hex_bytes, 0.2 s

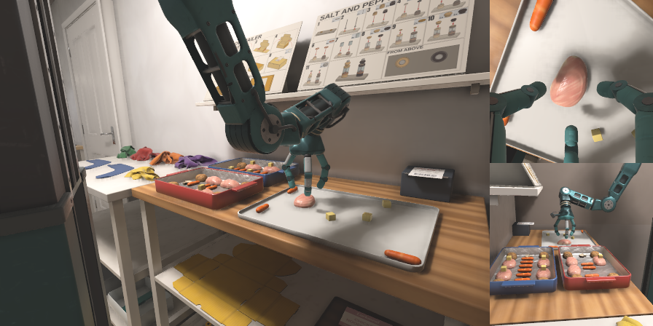R 164 210 688, 0 100 0, 77 1 -64, 72, tips 0 -44 153, 39 22 153, -38 22 152. Base. Camera 270, -1 19 98, 100 5 0

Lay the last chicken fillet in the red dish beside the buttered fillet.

800800800800800800833800800800800800800800800800800800800
